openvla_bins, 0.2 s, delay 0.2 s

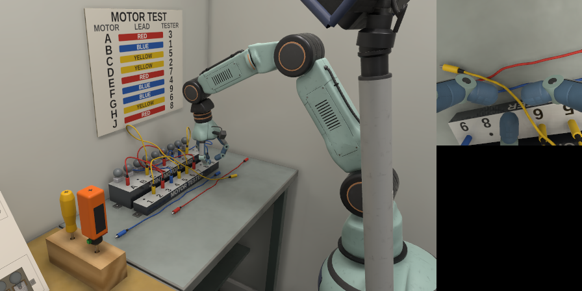R -24 53 1176, 16 91 38, -97 21 -9, 24, tips 0 -20 133, 18 10 132, -17 10 132. Base. Camera 587, 3 -93 -37

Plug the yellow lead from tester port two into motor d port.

144 137 152 132 111 111 43 128 128 128 128 128 128 128 128 128 128 128 128
